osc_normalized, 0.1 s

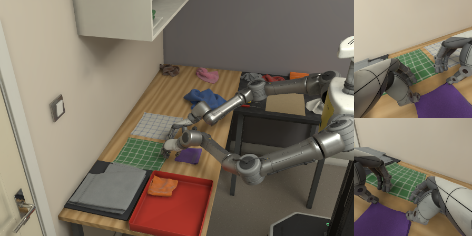R 839 -40 39, 5 36 -93, 100 1 6, 27, tips 15 29 134, 25 72 135, 6 72 135, -11 73 132. L 836 61 38, 4 -36 -93, -100 0 -5, 27, tips 15 -29 135, 25 -72 135, 6 -73 136, -11 -72 132. Base. Camera 438 1518 1195, 21 -82 -53, -97 -25 0

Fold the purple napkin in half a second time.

[0.002, -0.004, 0.037, -0.020, 0.002, 0.028, 0.47, 0.000, 0.000, 0.000, 0.000, 0.000, 0.000, 0.000, 0.000, 0.000, 0.000, 0.000, 0.000, 0.003, 0.009, 0.039, 0.014, -0.001, -0.028, 0.46, 0.000, 0.000, 0.000, 0.000, 0.000, 0.000, 0.000, 0.000, 0.000, 0.000, 0.000, 0.000, 0.000, 0.000, 0.000]
